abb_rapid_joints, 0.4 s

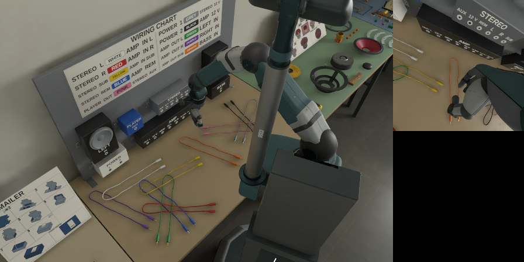R joints -69 48 92 42 27, 211 474 200, -46 -44 -77, 58 51 -64, 14, tips 18 26 107, 17 67 108, 6 43 74. Torso joints 803. Base. Camera -682 121 1326, 59 24 -77, 37 -93 0
MoveAbsJ [-69.0,48.4,92.4,42.2,26.8], vmax, fine, tool0;
g_MoveTo 13.8;
Set_thumb [17.6,26.5,106.5];
Set_index [17.4,67.0,108.0];
Set_middle [6.1,43.4,74.5];
Set_torso [803.2];
Set_base [0.0,0.0,0.0];

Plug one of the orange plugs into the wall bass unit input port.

MoveAbsJ [-69.3,54.3,85.1,51.1,5.9], vmax, fine, tool0;
g_MoveTo 14.2;
Set_thumb [17.6,26.0,106.6];
Set_index [17.4,67.2,108.0];
Set_middle [6.1,43.5,75.2];
Set_base [-0.1,0.0,0.0];
